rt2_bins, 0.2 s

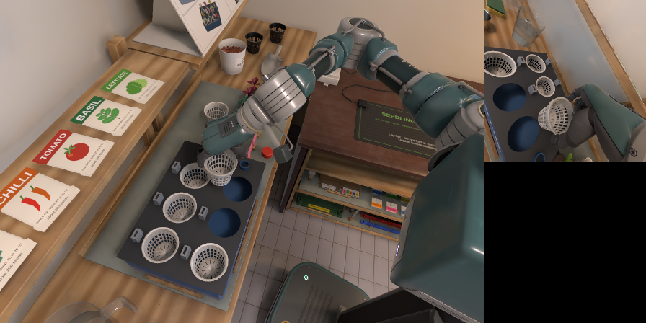R 488 9 214, 14 -12 -98, 72 69 2, 50, tips 15 3 124, 15 91 125, 6 44 69, -10 41 61, -21 40 55. Base. Camera 277 320 731, 26 -53 -81, -87 -50 5

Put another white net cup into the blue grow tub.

0 105 156 122 126 131 133 164 128 128 128 128 128 128 128 128 128 128 128 128 128 128 128 128 128 128
